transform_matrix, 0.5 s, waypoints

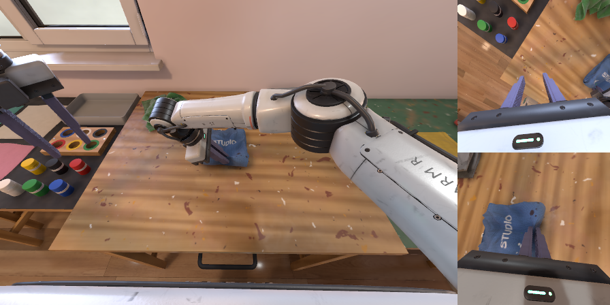R 490 20 854, 20 -47 -86, -97 -1 -23, 8. L 392 364 1030, 0 0 -100, 71 -70 0, 49. Base. Camera 146 1 1306, 63 1 -77, 1 -100 0
right matrix: -0.101 -0.974 0.203 0.490 -0.883 -0.006 -0.470 0.020 0.459 -0.226 -0.859 0.854; gripper: 0.008
left matrix: 0.702 0.712 -0.004 0.392 0.712 -0.702 -0.002 0.364 -0.004 -0.001 -1.000 1.030; gripper: 0.049
base: 0.000 0.000 0.000

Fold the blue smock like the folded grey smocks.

right matrix: -0.096 -0.974 0.206 0.501 -0.883 -0.012 -0.469 0.018 0.460 -0.226 -0.859 0.903; gripper: 0.004
left matrix: 0.702 0.712 -0.003 0.392 0.712 -0.702 -0.002 0.364 -0.003 -0.001 -1.000 1.030
